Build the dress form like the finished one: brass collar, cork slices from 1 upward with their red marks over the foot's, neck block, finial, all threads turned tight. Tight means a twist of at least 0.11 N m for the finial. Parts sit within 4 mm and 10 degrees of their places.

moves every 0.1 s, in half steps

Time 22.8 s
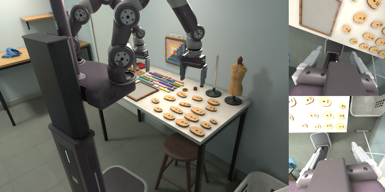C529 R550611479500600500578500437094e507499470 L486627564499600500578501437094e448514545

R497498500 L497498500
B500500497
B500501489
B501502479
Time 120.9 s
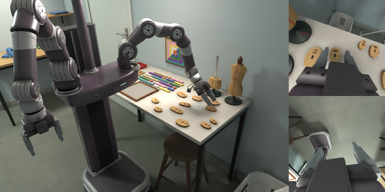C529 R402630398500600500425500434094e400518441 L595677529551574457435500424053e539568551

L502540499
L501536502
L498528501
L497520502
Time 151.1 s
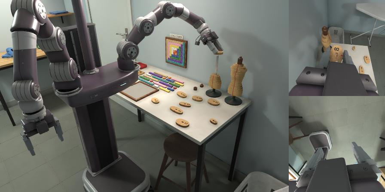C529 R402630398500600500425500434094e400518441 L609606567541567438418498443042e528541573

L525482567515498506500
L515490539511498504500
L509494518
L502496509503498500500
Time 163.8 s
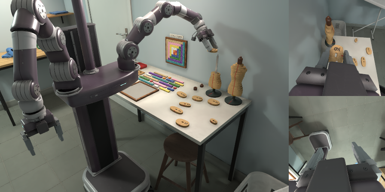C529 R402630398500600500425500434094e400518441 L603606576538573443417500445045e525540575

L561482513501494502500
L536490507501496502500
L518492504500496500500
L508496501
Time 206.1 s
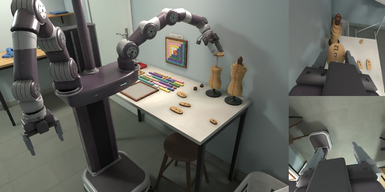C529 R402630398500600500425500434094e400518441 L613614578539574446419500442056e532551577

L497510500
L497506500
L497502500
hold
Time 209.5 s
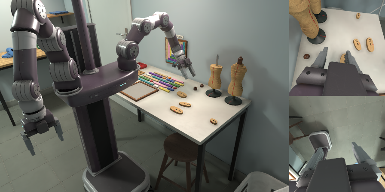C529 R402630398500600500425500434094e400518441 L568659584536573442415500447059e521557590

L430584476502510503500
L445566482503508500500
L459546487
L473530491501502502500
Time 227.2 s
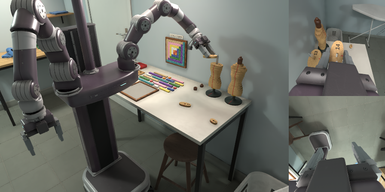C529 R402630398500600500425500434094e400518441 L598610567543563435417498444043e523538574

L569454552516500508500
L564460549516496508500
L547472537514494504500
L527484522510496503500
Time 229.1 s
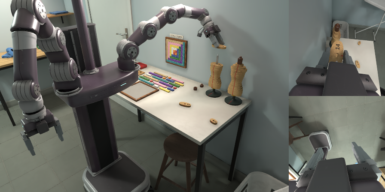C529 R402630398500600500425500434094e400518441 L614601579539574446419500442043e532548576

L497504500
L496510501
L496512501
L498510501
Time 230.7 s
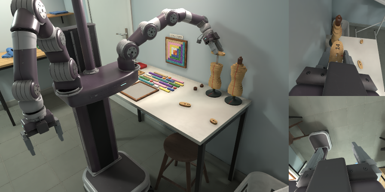C529 R402630398500600500425500434094e400518441 L613613579539574446419500442043e533552577

L497510500
L497510500
L498508501
L497506500
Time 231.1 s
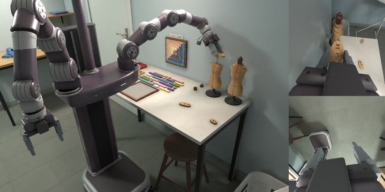C529 R402630398500600500425500434094e400518441 L613616579539574446419500442043e533553577

L497502500
hold
hold
L497516500
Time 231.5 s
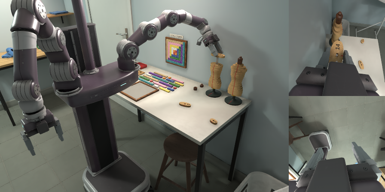C529 R402630398500600500425500434094e400518441 L613616579539574446419500442043e533553577

L497536500
L497550500
L497550500
L497540500
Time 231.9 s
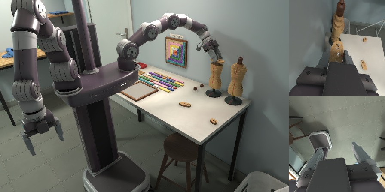C529 R402630398500600500425500434094e400518441 L613627579539574446419500442043e535557578

L497526500
L497514500
L497506500
hold
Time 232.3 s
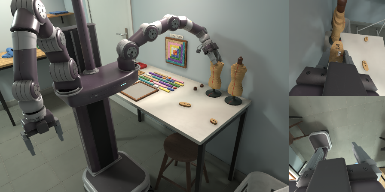C529 R402630398500600500425500434094e400518441 L613630579539574446419500442043e535560579

hold
hold
L497500500500500500510
L497500500500500500509
hold
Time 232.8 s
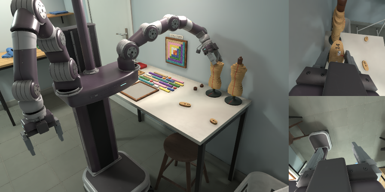C529 R402630398500600500425500434094e400518441 L613630579539574446419500442053e535560579

hold
L492488506
L484472518
L468452530497500500500
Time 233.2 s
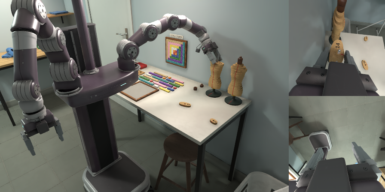C529 R402630398500600500425500434094e400518441 L612628581539574446419500442052e534558579

L443438538492498496500
L426448523485494491493
L414480492479492486500
L417508469478488485500
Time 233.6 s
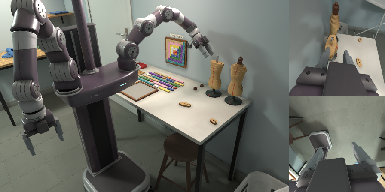C529 R402630398500600500425500434094e400518441 L601619585545568442421500439045e524545582

L429526459481484489500
L439542452484480492500
L442558446485478497500
L442574444487476500500
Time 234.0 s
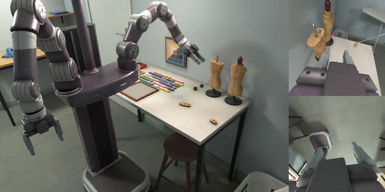C529 R402630398500600500425500434094e400518441 L586625576558556440429498429045e517541581

L440586440491476505500
L442594439496476508500
L443596441503480513500
L441600442510484515500
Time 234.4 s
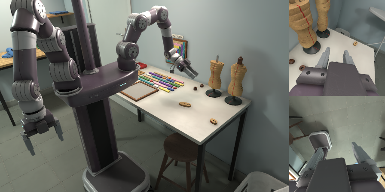C529 R402630398500600500425500434094e400518441 L575644563566555449444491418045e519548578

L439600446514488517500
L443592451518494516500
L449580459520498515500
L461560470517502512500
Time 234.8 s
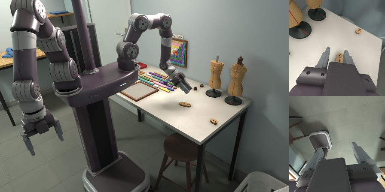C529 R402630398500600500425500434094e400518441 L561667550561568461450495413045e523557572

L473540478513502507500
L482524486508502504500
L488516492505502503500
L495508497504502502500
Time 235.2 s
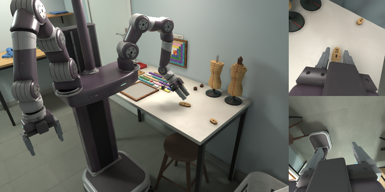C529 R402630398500600500425500434094e400518441 L557673546558574465449499414045e525561568

L498504497
L499502498
hold
hold
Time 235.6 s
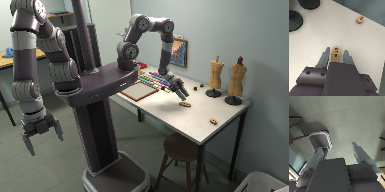C529 R402630398500600500425500434094e400518441 L557674546558574465448500414045e526562567

L498498501
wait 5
L500500500
hold
hold
hold
L502514499
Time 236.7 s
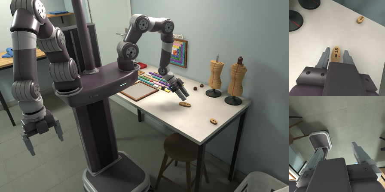C529 R402630398500600500425500434094e400518441 L557675546558574465448500414045e526562567

L500530497501502502500
L499538496
L499536498
L500530500
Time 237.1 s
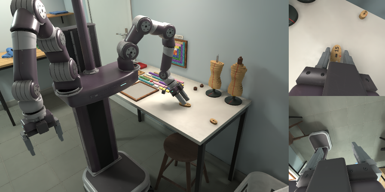C529 R402630398500600500425500434094e400518441 L557682545557575465448500415045e528569567

L500522500
L498512501
L498506501
hold
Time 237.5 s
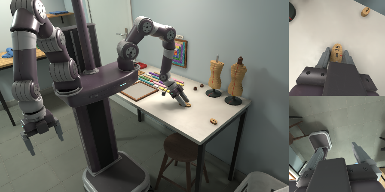C529 R402630398500600500425500434094e400518441 L557686545557575465448500415045e528573568

L500500500
L498500501500500500481
hold
hold
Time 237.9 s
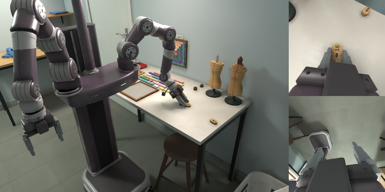C529 R402630398500600500425500434094e400518441 L557686546557575465448500415036e528573568

L499498498
hold
hold
hold
L498474501
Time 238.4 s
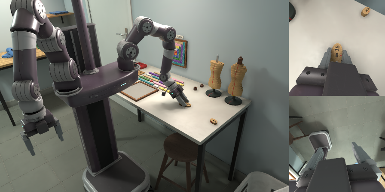C529 R402630398500600500425500434094e400518441 L557686545557575465448500415036e529573568

L501444502499500498500
L511412504493500495500
L526388507490500490500
L545380515484502487500
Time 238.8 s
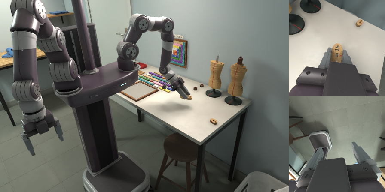C529 R402630398500600500425500434094e400518441 L560669546559572463448499414036e525558567

L563380524479506483500
L570384531478510482500
L572386532481514482500
L573386534485518484500
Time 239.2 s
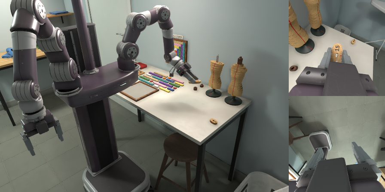C529 R402630398500600500425500434094e400518441 L574644552565558450443494418036e520544571

L573388537490522487500
L572392540495524491500
L570396544501526494500
L568406543509524498500
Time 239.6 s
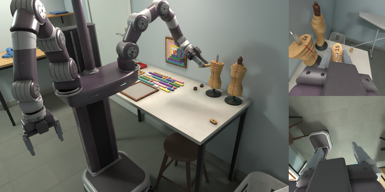C529 R402630398500600500425500434094e400518441 L589622561558552438429495430036e519537574

L566414545514522502500
L564430541517518505500
L561446541517514509500
L559462542520508512500
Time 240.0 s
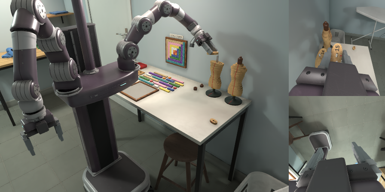C529 R402630398500600500425500434094e400518441 L603607571546562437419499441036e524539575

L556472542521504514500
L542484530517500509500
L525492519511498504500
L512496508
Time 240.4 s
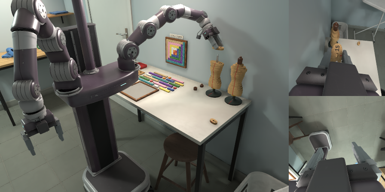C529 R402630398500600500425500434094e400518441 L612604578539573445419500442036e531547576

L504496505503500500500
L501498502
L501498502501500502500
hold
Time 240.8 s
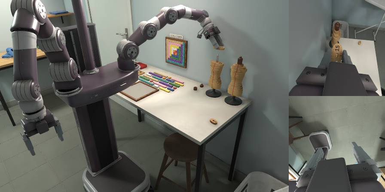C529 R402630398500600500425500434094e400518441 L614604579539574446419500442036e532549577

hold
hold
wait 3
L496498498
hold
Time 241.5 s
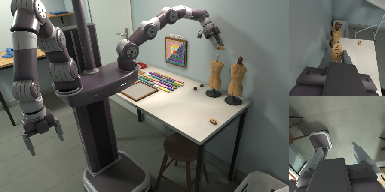C529 R402630398500600500425500434094e400518441 L614604579539574446419500442036e532549577

L496496498
hold
hold
L497504500
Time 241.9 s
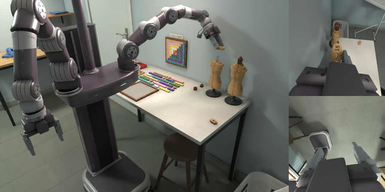C529 R402630398500600500425500434094e400518441 L613604579539574446419500442036e532549577

L496510501
L497514500
L498512501
L497512500
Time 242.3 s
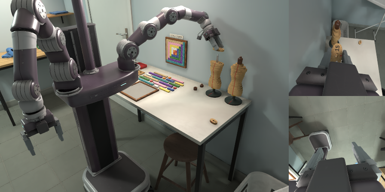C529 R402630398500600500425500434094e400518441 L613606579539574446419500442036e532550577

L497512500
L497512500
L497514500
L497514500
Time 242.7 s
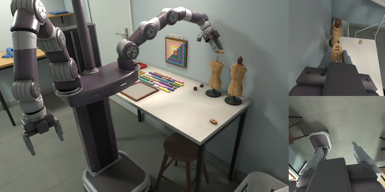C529 R402630398500600500425500434094e400518441 L613610579539574446419500442036e532551577

L497512500
L497512500
L497512500
L498512501
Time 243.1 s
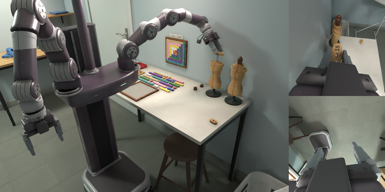C529 R402630398500600500425500434094e400518441 L613613579539574446419500442036e533552577

L497512500
L499510498
L499506498
hold
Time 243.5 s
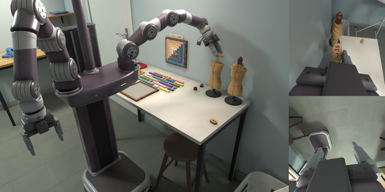C529 R402630398500600500425500434094e400518441 L613616579539574446419500442036e533553577

L497500500
hold
hold
L497520500
